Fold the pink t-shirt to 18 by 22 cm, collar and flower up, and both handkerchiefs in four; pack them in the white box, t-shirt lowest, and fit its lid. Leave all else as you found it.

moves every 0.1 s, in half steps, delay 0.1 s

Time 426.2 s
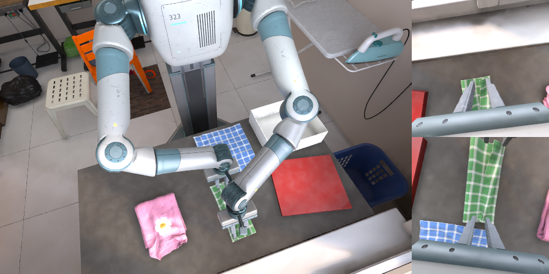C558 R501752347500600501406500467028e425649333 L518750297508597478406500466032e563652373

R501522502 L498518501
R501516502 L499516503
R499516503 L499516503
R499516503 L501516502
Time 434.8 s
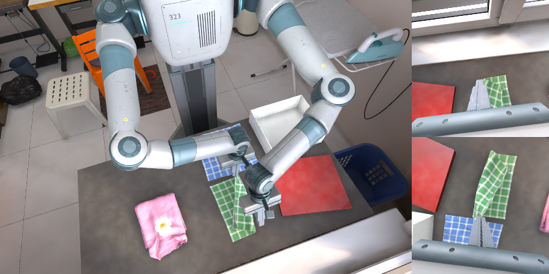C558 R515736354500600500406500465002e437643332 L536732303510596474406500465000e586641378

hold
hold
R499498503
hold
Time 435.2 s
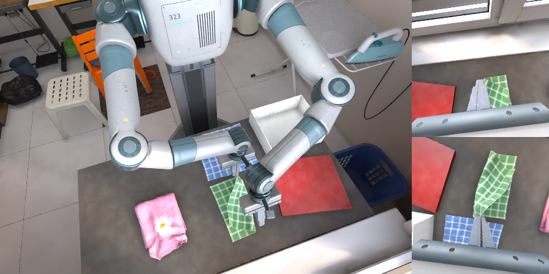C558 R515736354500600500406500465002e437643333 L536733303510596475407500464000e586641378

R497498502
hold
hold
hold
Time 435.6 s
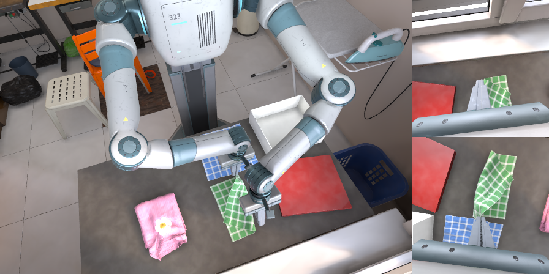C558 R515736354500600500406500465002e437643332 L536733303510596475407500464000e586641378

hold
L489504504502514499510
L479510507502530499508
L472516511503540498500e494500497
L472518511503542498504e494498497
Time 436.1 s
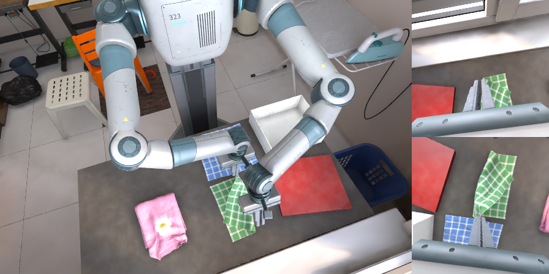C558 R515736354500600500406500465002e437643332 L534734303508596475403501475006e585642378

L472518511503542498500
L470518512503542498500
L470518512504544500500
L470516512504542500506
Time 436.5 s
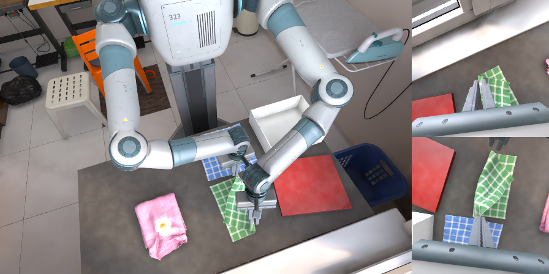C558 R515736354500600500406500465002e437643332 L530737305503597475400502498010e584642378

L469516511503542498500
L470518512503542498500
L470518512503542498500
L472518511503542498506
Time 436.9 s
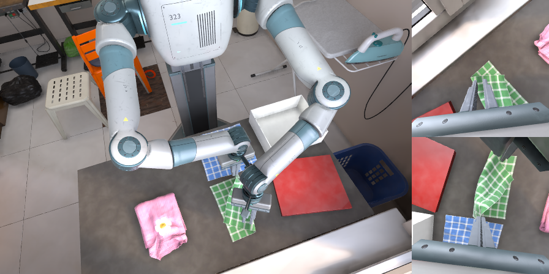C558 R515736354500600500406500465002e437643332 L524741307497598478404503528016e582643377

L470516512503542498500e478504489
L469516511503542498500e475502489
L471516510504542500500
L472518511504542500506
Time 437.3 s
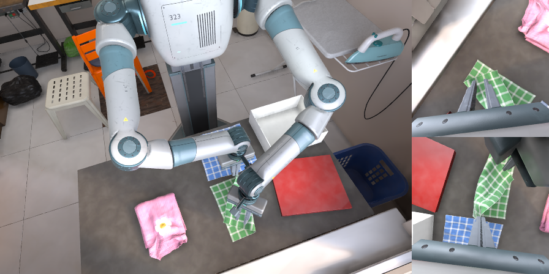C558 R515736354500600500406500465002e437643332 L519745308493598482415503552022e578644375

L470518512503544498500
L470518512503542498503
L470518512503542498500
L472518511503542498503
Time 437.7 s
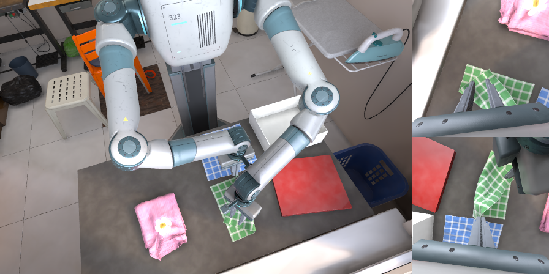C558 R515736354500600500406500465002e437643332 L514748310490599487429502571031e575645374

L470518512503542498500
L475516512503540498500
L480518509503528498500
L491518505
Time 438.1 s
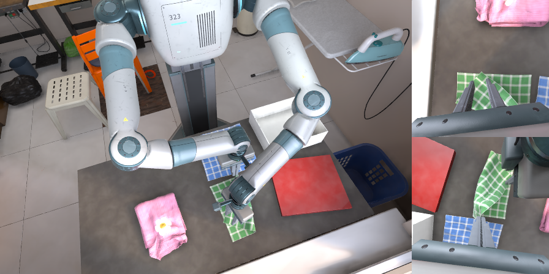C558 R515736354500600500406500465002e437643332 L509752312488599493452501588034e569648373

L497520502e481512499
L499522503e485514502
L501522502e485514502
L502520503
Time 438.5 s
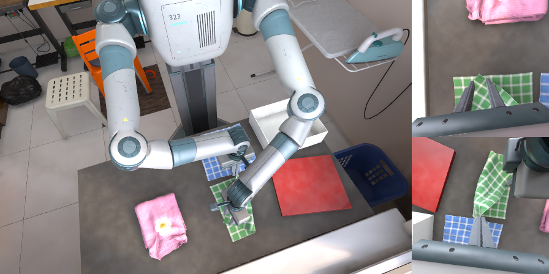C558 R515736354500600500406500465002e437643332 L508755312488599494455500589034e567650373

L501512502
hold
hold
hold
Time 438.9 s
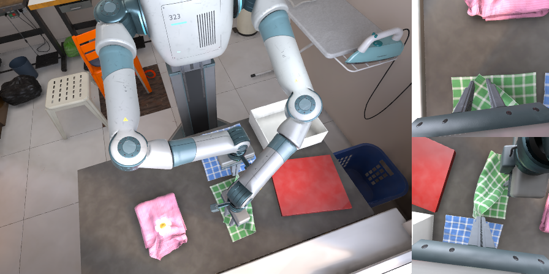C558 R515736354500600500406500465002e437643332 L508758312488599494455500589034e566652373

L498498501498500501494
hold
L499498503500500500500
hold
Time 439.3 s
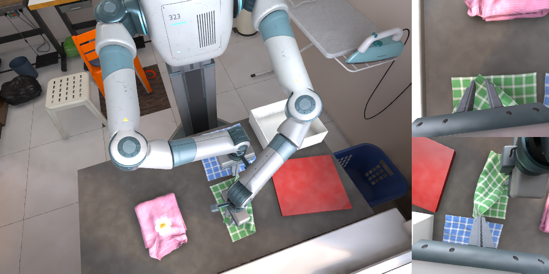C558 R515736354500600500406500465002e437643332 L508758312488599493455500589028e566652373

L499498503500500500495
hold
L499498503500500500497
hold
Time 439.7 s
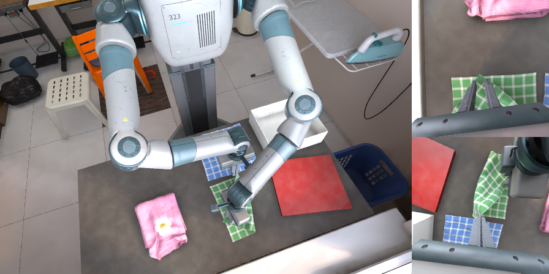C558 R515736354500600500406500465002e437643332 L508758312488599494455500589020e566652373

L501498502500500500497
hold
L501498502500500500494
L499498503
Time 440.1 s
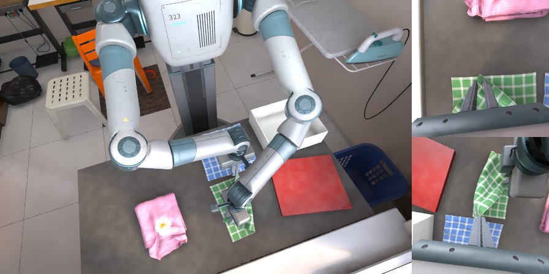C558 R515736354500600500406500465002e437643332 L508758312488599494455500589017e566652373

L499498503500500500497
hold
L499498503500500500497
hold
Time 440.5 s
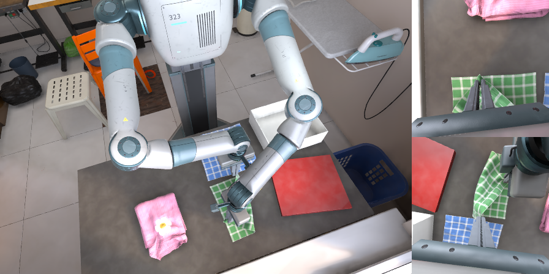C558 R515736354500600500406500465002e437643332 L508758312488599494455500589006e566652373

hold
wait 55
L501490502
L503482501
L504476500
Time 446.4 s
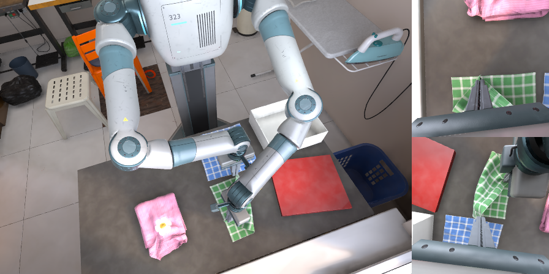C558 R515736354500600500406500465002e437643332 L508757312488599494455500589002e566651373

L506474499
L507474501
L505476502
L501482502
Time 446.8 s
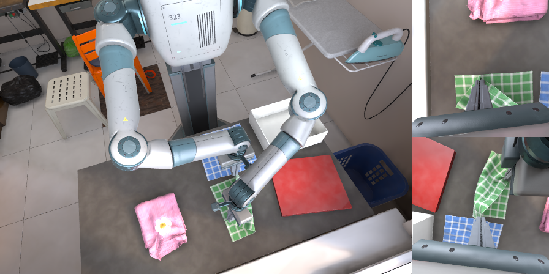C558 R515736354500600500406500465002e437643332 L509753312488599494455500589002e568649373

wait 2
L499498503
hold
L503496501
L511484496497490499500
